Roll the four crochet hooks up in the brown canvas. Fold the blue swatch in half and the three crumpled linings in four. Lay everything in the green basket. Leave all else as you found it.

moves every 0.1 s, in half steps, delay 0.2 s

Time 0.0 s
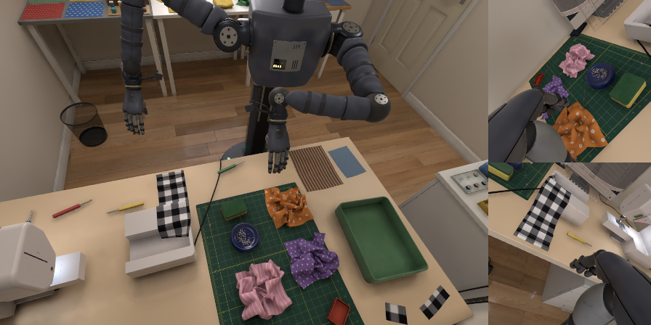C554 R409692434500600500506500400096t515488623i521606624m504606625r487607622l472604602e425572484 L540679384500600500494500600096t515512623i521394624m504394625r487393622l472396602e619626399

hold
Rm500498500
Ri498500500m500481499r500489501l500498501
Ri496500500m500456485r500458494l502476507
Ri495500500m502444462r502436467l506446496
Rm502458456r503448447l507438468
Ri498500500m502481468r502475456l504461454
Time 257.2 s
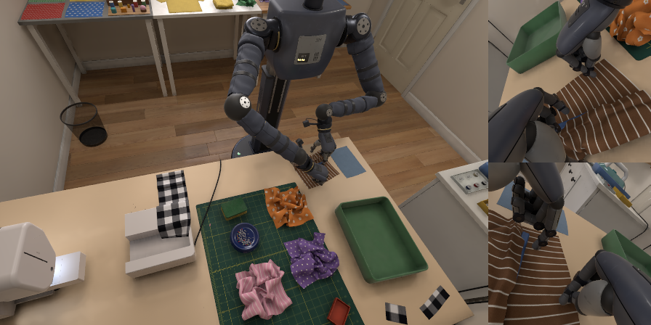C554 R602729392514599499599486495000t509553620i519538620m506545563r490542558l478541552e507640407 L608726422492600498458499591051t515498624i515408626m506456574r490460566l478461559e675678481

Rt506501501i501502500m500501498r499501498l500501498 L499510503
Rt505493505i500510503m501501498r500501498 L498506505
Rm501499501r500499500l500499501 L496504509
Rt504495503i500508503m500498503r500499503l501499503 L495502512
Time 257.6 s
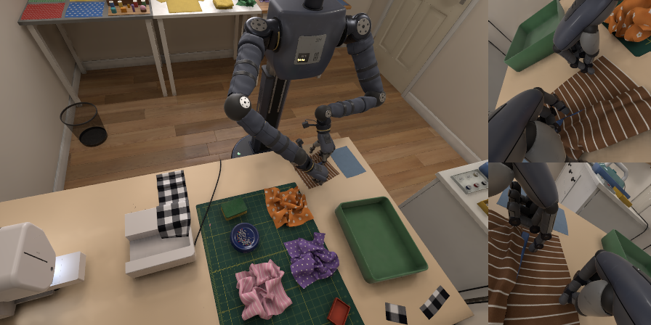C554 R602729392514599499599486495000t509551622i520540620m506547562r490544555l478543550e507640407 L608728423492600498458499591051t515498624i515408626m506456574r490460566l478461559e675679482

Rt505502500i501501501m500497504r500498504l501498504 L495500512
Rt507512494i502491496 L494500510
Rt508522488i503483491m500498502r500500501l501500500 L494500510
Rm500499500r500501498 L494498510
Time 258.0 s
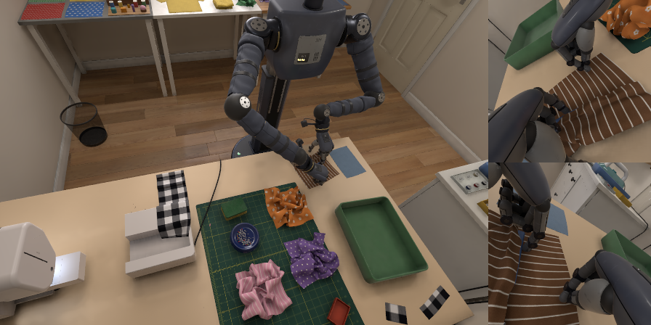C554 R602729392514599499599486495000t509550623i520540620m506546564r490542559l478540553e507640407 L607728425492600498458499591051t515498624i515408625m506456574r490460566l478461559e674680483

Rt509518490i504486492l500501498 L495498512
Ri503487493r500501498 L497500511
Rt508517492i503489493m500499500 L496502509
Rt507510497i503495496m500501498r500501498l500501498 L497500506
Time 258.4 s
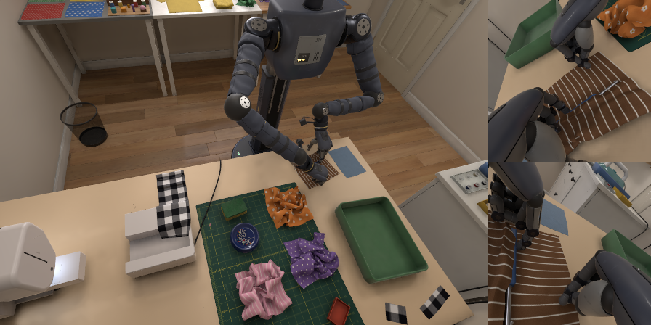C554 R602729392514599499599486495000t509552620i519537619m506545563r490543557l478541552e507640407 L606728428492600498458499591051t515498624i515408625m506456574r490460566l478461559e674680484

Rt505502501i501503499r500501498 L496500505
Rt505494504i500511503m500501498r500501498l500501498
Rt505495503m500499501r500500501l500500501
Ri500508503m500498503r500499503l501499503
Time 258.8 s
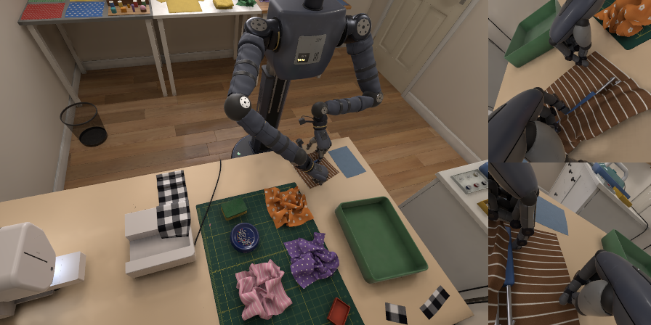C554 R602729392514599499599486495000t508550622i520539619m506547562r490544555l478542550e507640407 L605728429492600498458499591051t515498624i515408625m506456574r490460566l478461559e674681484

Rt505501500i501502501m500497504r500498504l501498504
Rt506512495i502492497m500498504
R500498500501502502500t506508496 L500498500
R500494500500502504500t506494501i500506504m500499505r500500502l501499502 L502494499
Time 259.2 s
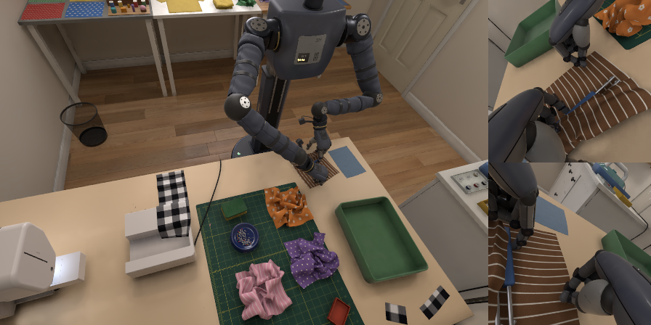C554 R602729392514599499599486495000t509550622i520540619m506545564r490542559l478541553e507640407 L605728429492600498458499591051t515498624i515408625m506456574r490460566l478461559e674681484

R503486501501504506500t506480503i497525506m500499508r500500504l500499504 L502488499
R503478501503506510500t505475504i497530506m500500504r500500504l500499503e528450485 L504484498
R503476501505508513500i498528506m500500506r499500503e528452488 L503478496
R502480499505512513500t503487501i499514502m500500502r500500502l500500502e517472493 L503474496
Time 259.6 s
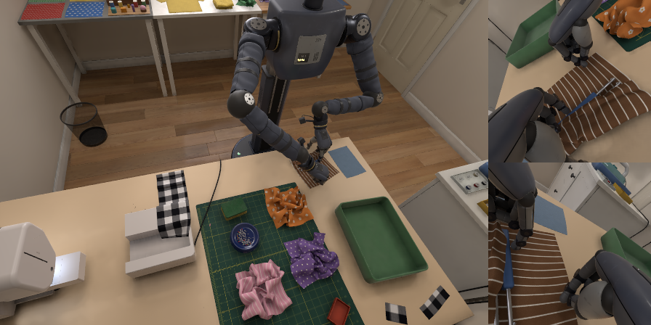C554 R602726392510600500599491491000t511538624i518555623m506544571r490542562l478539557e512632404 L605726428492600498458499591051t515498624i515408625m506456574r490460566l478461559e674680484

R502484499505514509500m500500502r500500502e496496500 L504472498
R499488498506518503500m500500501e486510503 L504472500
R496494497504516500500t501500500i499500500r500499501l501500501 L503478501
R500498500502508499500t501500500 L502488499
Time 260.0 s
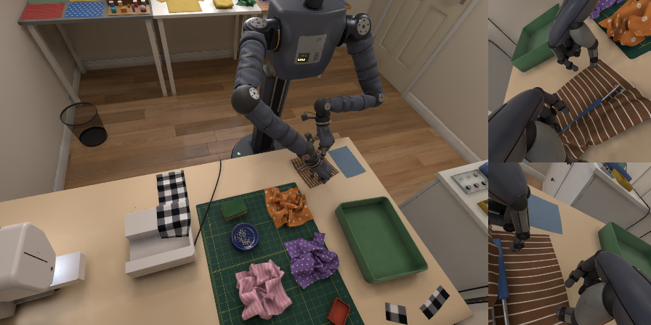C554 R602723392503600503598498481016t513525625i517569625m506544573r490542565l478539559e512630404 L606720428492600498458499591051t515498624i515408625m506456574r490460566l478461559e675679482

Ri498500500r500499501
R500500500r500499501
hold
hold
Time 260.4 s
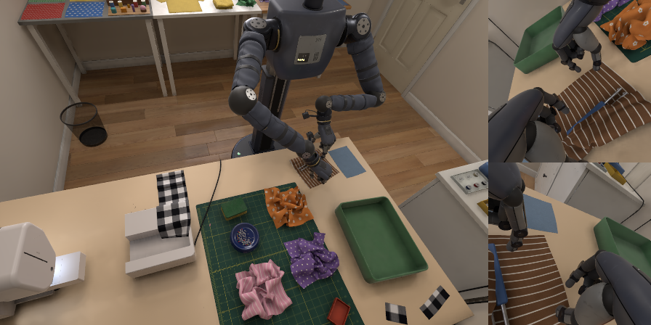C554 R602723392504600504597497477016t514525625i515569625m506544574r490540566l479539559e511631404 L607719428492600498458499591051t515498624i515408625m506456574r490460566l478461559e675679482

R497498499504508498500 L504492500t500492500i500508500e507492496
R497496499505518497500 L511486499499500503500t500488500i500512500e513488500
R497496499508522498500 L515490494497498506500t500488500i500511500e518490509
R496496497508520498500 L518496491496496509500t500489500i500511500
R496496497507520496500 L522500486496496509500t500490500i500512500
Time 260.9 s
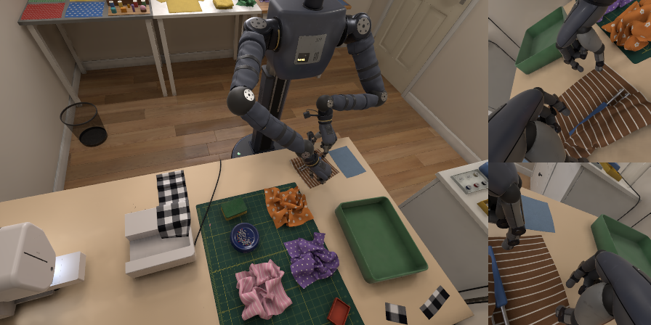C554 R601722392505600507595497469016t514525625i515569625m506544574r490540566l479539559e508633405 L608717427490599497458499591038t515490624i515417626m506456574r490460566l478461559e678677482

R495496498505520497500 L523502484496496509500t500491500i500511500
R494496497505520497500 L525504483497496508500t500492500i500506500
R495496496507520496500 L523502484497496506500t500498499i500505499
R496498497507520496500 L522502482497496506500t501489498i502513497m500500498r500500498l501500499
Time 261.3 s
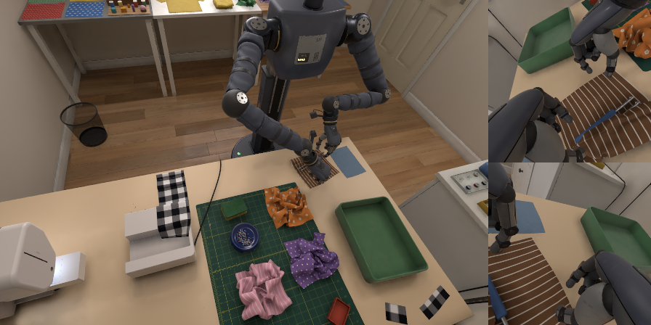C554 R601721392508599510590497457016t514525625i515569625m506544574r490540566l479539559e505637406 L612717425485599494455499590022t515480625i515429626m506456574r490460566l478461559e681676485

R494498497505520497500 L522502482497496506500t500499499i500503499m500500501r500501500l501500500
R494498497506522499500 L523502479497496508500t501491498i501508498m500500499r500500498l500500499
R495498498508522498500 L523502479497496508500t500503501i499493501m500500502r500500501l500500501
R496498497507520496500 L523504479497496506500i499494501
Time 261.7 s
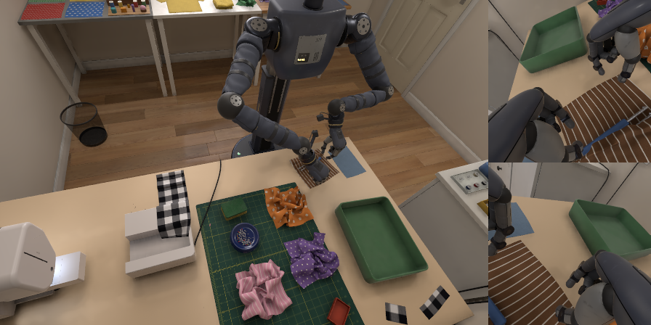C554 R600721391513598514581498442016t514525625i515569625m506544574r490540566l479539559e500642409 L617717420479597491453498588010t515472623i516438624m507457573r490460566l479461559e685673488

R495498498505520497500 L521504480495496507500i499493502e514488506
R495498498505520497500 L519504481497498506500
R496500497507520496500 L518506479497498506500
R496500497507520496500 L517510480
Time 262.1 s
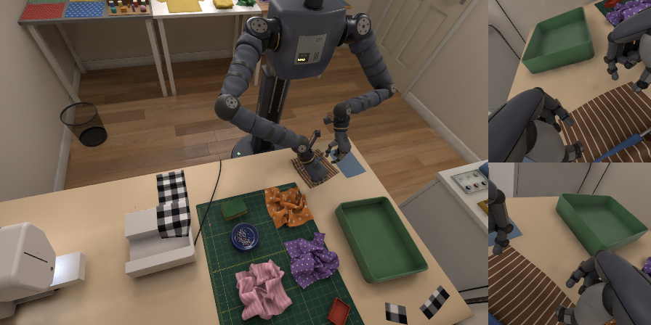C554 R599720391517597517571499430016t514525625i515569625m506544574r490540566l479539559e498646411 L622718415474596488450498587015t515474624i515432625m507456575r490460566l479461560e688671490

R496500497506520499500 L515516481
R497500499506520499500 L512518480
R498502501507520496500 L511520483
R498514501505514497500e500512504 L509518486
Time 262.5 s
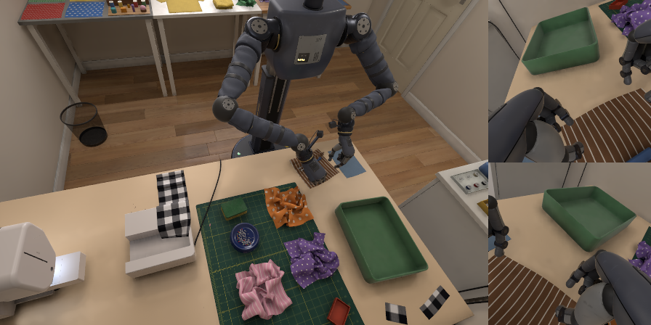C554 R598720390522596519560502420016t514525625i515569625m506544574r490540566l479539559e497649413 L625721411472595487450497586015t515474624i515432626m507456575r490460566l479461560e688671490

R500526500e506512503 L505516488
R500528500e506512503 L504512491
R500522500 L502508495
hold
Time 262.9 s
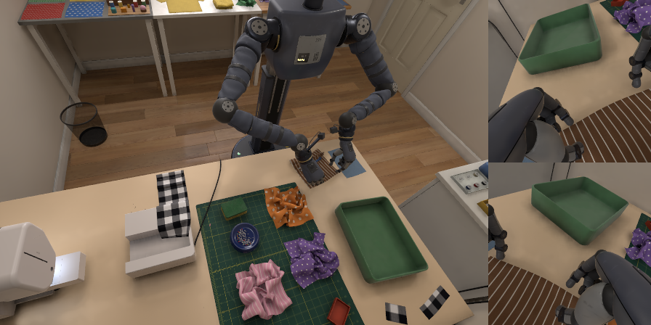C554 R598724390525595519553504415016t514525625i515569625m506544574r490540566l479539559e497652414 L626725408472595487450497587015t515474624i515432626m507456575r490460566l479461560e688671490

L500502500
R500500500
hold
hold
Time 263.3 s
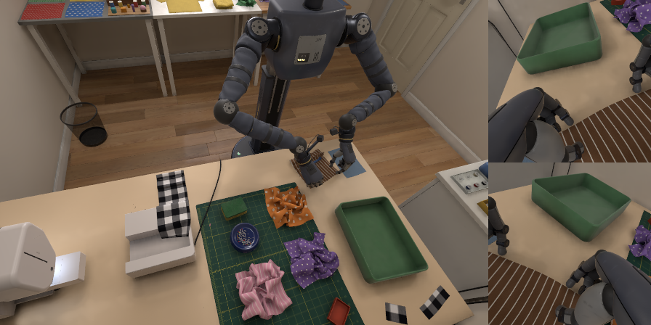C554 R598726390525595520553504415016t514525625i515569625m506544574r490540566l479539559e498652414 L627726407472595487450497587015t515474624i515432626m507456575r490460566l479461560e688672490

R498504501 L500502500
R499506503497500499500 L499506503
R499508503 L499508503
R499508503 L499508503497500499500
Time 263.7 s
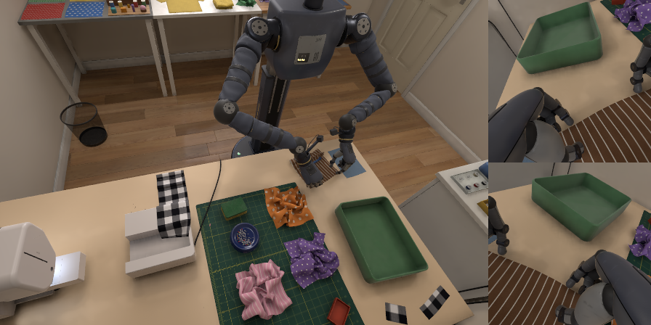C554 R598726390525595519553503415016t514525625i515569625m506544574r490540566l479539559e498653415 L627726407472595487450497587015t515474624i515432626m507456575r490460566l479461560e687672490

R498510501 L498508501
R500508500499500498500 L498508501
R501504502 L500506500
hold
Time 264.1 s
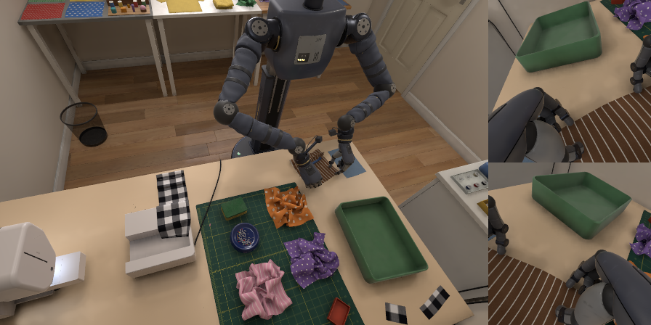C554 R598728390525595518553502415016t514525625i515569625m506544574r490540566l479539559e497654415 L626728408473595486450499587015t515474624i515432626m507456575r490460566l479461560e687673490

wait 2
R500502500
R500504500 L498502501
R501506502 L498504501
R501508502
Rt501501499 L499504498
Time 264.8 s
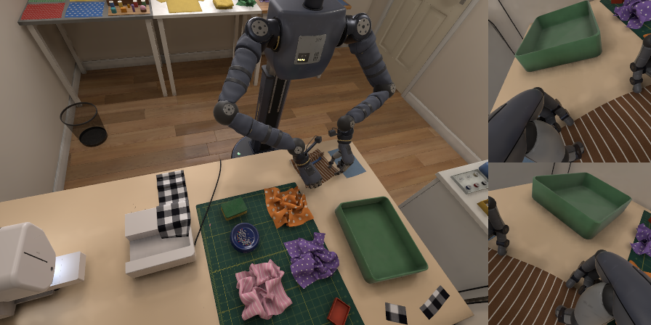C554 R598729391526595518553502415016t514525625i515569625m506544574r490540566l479539559e497655416 L626729408473595486450499587015t515474624i515432626m507456575r490460566l479461560e687673491

R501508502i500499500 L499506498
hold
R501508502
Rt501506499i501495499m500500499r500500499
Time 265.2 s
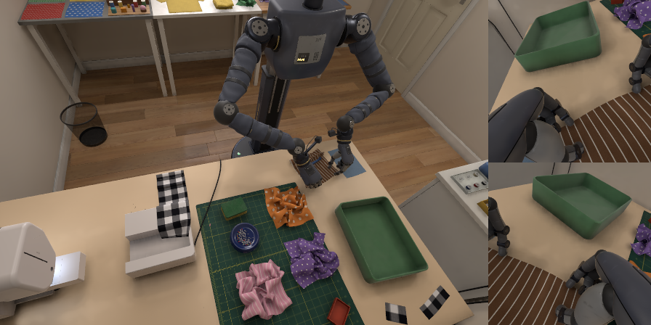C554 R598729391526595517553501415015t515526624i515568625m506544574r490540566l479539559e498655416 L626729408473595485450499587015t515474624i515432625m507456575r490460566l479461560e686673491

Rt501511498i502490498m500500497r500500497l500500497
Rt501514497i502487497
Rt500508498i500493498m500500497r500500497l501500497
Rt499498501i499503501m500500497r500500497l501501498 Li499499500
Rm500500497r500500497l500501498
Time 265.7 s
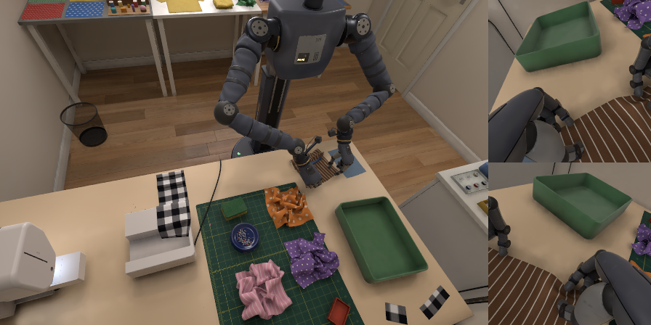C554 R598729391526595518553501415000t516536622i517557623m506544571r490540563l479539557e498656416 L626729408473595485450499586015t515474624i515432625m507456575r490460566l479461560e686673491

R500504500t499493502i499506502m500500497r500501498 Li499498500
Rt499495502m500500499 L500506500
R498508501i499504502m500500502r500501501l500500501
Rt499496501r500500502l500499502 L500508500
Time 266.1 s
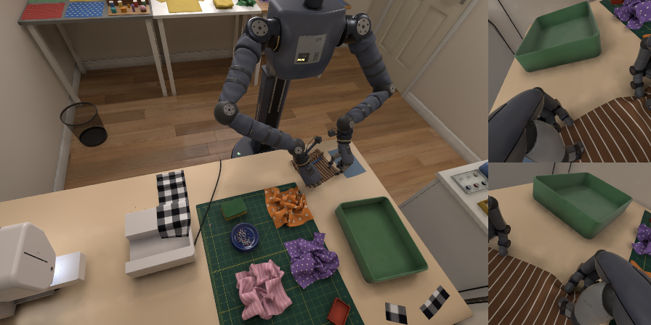C554 R598729391526595518553501415002t516535623i516560624m506544567r490541560l479540554e498655416 L626729407473595485450499587015t515474624i515432625m507456575r490460566l479461560e686673491

R498510501t499496501m500500503 Lt500501500i500498500
Rt499497501m500500502r500500502l501499502 Lt499501500
Ri499503501m500500502
Rr500500502 L500506500t499500500
Rl500500501 Lt500495499i501504499m500500499r500500499l500500499
Rm500500501 Lt500489498i501510498m500500497r500500497l501500497
Lt501485497i502514497
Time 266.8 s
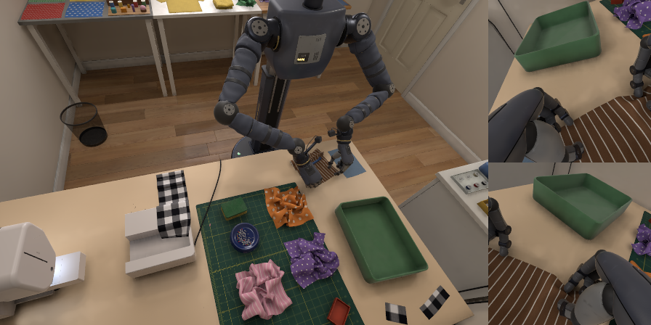C554 R598729391526595518553501415004t516533623i516560624m506544571r490541564l479539557e498655416 L626729408473595485450499587015t515474624i515431625m507456575r490460566l479461560e686673491

Lm500500497r500500497
Rt500502500i500499500 Lt500492498m500500497r500500497l501500497
R498510501t500506499i501495499m500500498r500500498l500501498 L501504497i500503500m500500497
Rt500509498i501492498m500500497r500500497 L499506498t500498500i500501501m500500497r500500497
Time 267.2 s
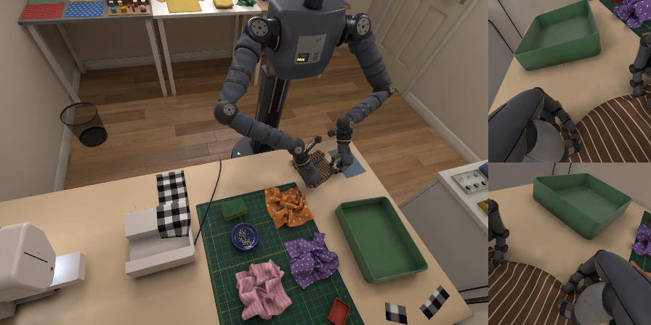C554 R598729391526595518553501415004t516533623i516560624m506544572r490541564l479539558e498655416 L626729408473595486450499587000t517461622i517444622m507456571r490460563l479461557e686673491

R498508501m500500497l501501497 Lt499500501i499500501m500500497r500500497l500500498
Rt500508498i500495499m500500497r499500497 Lt500498500i500502500m500500497l500500498
R501506497m500500497r499500497l501501498 L499508498t500496499i500504499m500500497r500499497l500499498
R501508497t500506498i501496499m500500497l500500498 Lm500500497
